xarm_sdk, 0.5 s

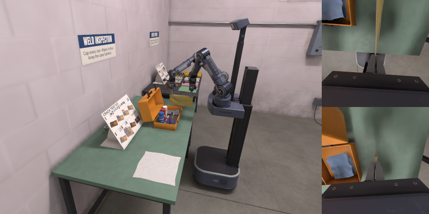R 563 -49 157, 0 0 -100, -2 -100 0, 2. L 352 -49 157, 0 0 -100, -2 -100 0, 2. Base. Camera 215 1754 804, 23 -89 -40, -97 -26 2
right.set_servo_cartesian([563.4, -49.3, 157.0, -180.0, 0.1, -1.1])
right.set_gripper_position(15)
left.set_servo_cartesian([352.3, -48.8, 157.3, -179.8, 0.0, -1.0])
left.set_gripper_position(15)
base.move(0.0, 0.0, 0.0)

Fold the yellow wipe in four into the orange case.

right.set_servo_cartesian([563.4, -49.4, 156.9, -180.0, 0.2, -1.0])
right.set_gripper_position(23)
left.set_servo_cartesian([352.6, -50.1, 157.4, -179.8, 0.0, -1.0])
left.set_gripper_position(23)
base.move(0.0, 0.2, 0.0)
